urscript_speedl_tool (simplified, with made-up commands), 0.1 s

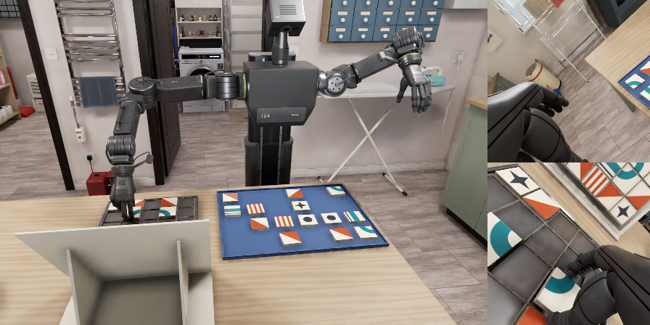R -343 584 859, -2 99 14, 13 14 -98, 46, tips 13 11 105, 20 69 106, 5 69 105, -8 36 47, -18 35 43. L 504 288 1005, 0 100 0, -13 0 99, 81, tips 13 10 103, 18 -89 104, 3 -90 105, -11 -90 102, -24 -88 86. Base. Camera 1475, 0 44 90, 100 0 0

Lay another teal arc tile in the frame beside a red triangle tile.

right: speedl(in_tool([-0.002, 0.000, 0.009, 0.00, 0.00, 0.00]), a=5)
right: rq_move(156)
right: set_thumb([-0.003, -0.065, 0.006])
right: set_index([0.001, 0.021, 0.001])
right: set_middle([0.001, 0.029, 0.005])
right: set_ring([0.000, 0.000, 0.000])
right: set_little([0.000, 0.000, 0.000])
left: speedl(in_tool([0.000, 0.000, 0.000, 0.00, 0.00, 0.00]), a=5)
left: rq_move(0)
left: set_thumb([0.000, 0.000, 0.000])
left: set_index([0.000, 0.000, 0.000])
left: set_middle([0.000, 0.000, 0.000])
left: set_ring([0.000, 0.000, 0.000])
left: set_little([0.000, 0.000, 0.000])
set_base([0.000, 0.000, 0.00])
